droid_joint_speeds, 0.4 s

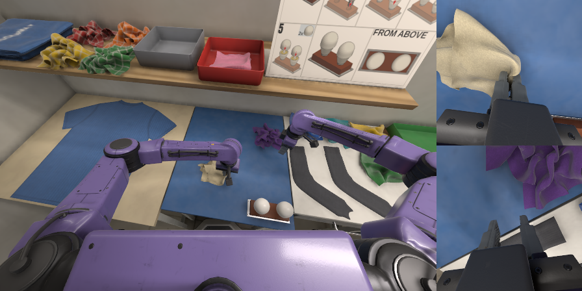R joints 87 62 72 97 -70 -83 1, 502 -328 67, 0 0 -100, 86 -51 0, 34. L joints 68 14 85 98 -82 -100 107, 385 -40 39, 0 0 -100, -19 -98 0, 8. Torso joints 753. Base. Head 0 57. Camera 120 -1 695, 54 0 -84, 0 -100 0

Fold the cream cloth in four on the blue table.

[0.00, 0.00, 0.00, 0.00, 0.00, 0.00, 0.00, 0.64, -0.05, -0.10, 0.01, -0.09, -0.03, 0.00, 0.00, 0.93, -0.001, 0.000, 0.000, 0.000, 0.00, 0.00]
